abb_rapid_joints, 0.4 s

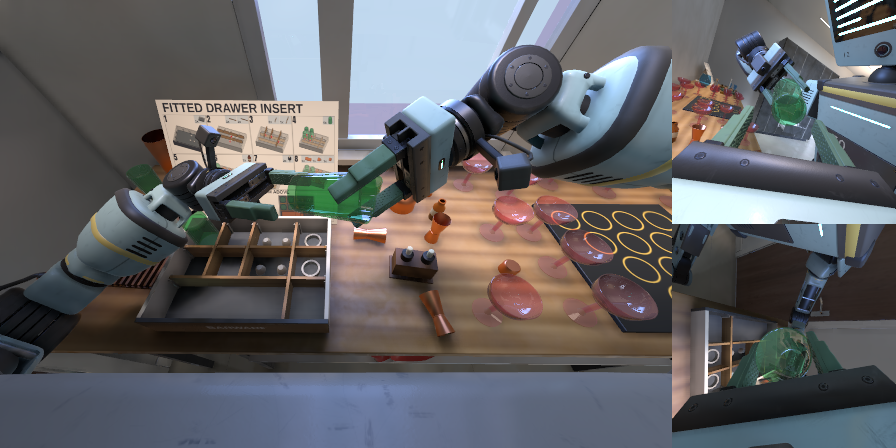R joints -62 136 99 113 147 -56 -153, 376 -19 297, -40 82 -42, -23 35 91, 61. L joints 72 41 -47 102 158 -64 109, 426 70 266, -35 -90 25, -90 40 17, 82. Torso joints 396. Base. Head 0 52. Camera 193 0 493, 62 0 -79, 0 -100 0
T_ROB_R: MoveAbsJ [-61.8,135.9,99.2,113.4,146.7,-56.1,-152.8], vmax, fine, tool0;
T_ROB_R: g_MoveTo 60.6;
T_ROB_L: MoveAbsJ [72.2,40.5,-47.1,102.2,158.4,-64.3,109.4], vmax, fine, tool0;
T_ROB_L: g_MoveTo 81.6;
Set_torso [396.3];
Set_base [0.0,0.0,0.0];
Set_head [-0.1,51.9];

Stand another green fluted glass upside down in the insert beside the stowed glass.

T_ROB_R: MoveAbsJ [-62.0,135.8,99.2,113.4,146.7,-56.1,-153.0], vmax, fine, tool0;
T_ROB_R: g_MoveTo 50.7;
T_ROB_L: MoveAbsJ [71.4,39.7,-46.1,102.4,157.3,-64.2,110.5], vmax, fine, tool0;
Set_base [0.3,0.0,0.0];
